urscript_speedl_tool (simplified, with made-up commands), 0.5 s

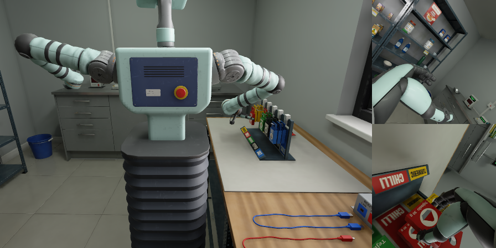R 398 409 1284, 93 36 -5, -3 19 98, 52, tips 12 6 105, 18 72 105, 3 69 105. L -669 147 1310, 0 1 100, 100 1 0, 65, tips 13 0 104, 18 -78 105, 3 -78 105. Base. Camera 538, 0 33 94, 100 0 0

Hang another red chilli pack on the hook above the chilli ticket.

right: speedl(in_tool([-0.015, -0.002, 0.043, 0.01, 0.01, 0.02]), a=5)
right: rq_move(139)
right: set_thumb([0.000, 0.000, 0.000])
right: set_index([0.000, 0.000, 0.000])
right: set_middle([0.000, 0.000, 0.000])
left: speedl(in_tool([0.000, 0.000, 0.000, 0.00, 0.00, 0.00]), a=5)
left: rq_move(48)
left: set_thumb([0.000, 0.000, 0.000])
left: set_index([0.000, 0.000, 0.000])
left: set_middle([0.000, 0.000, 0.000])
set_base([0.000, 0.000, 0.000])
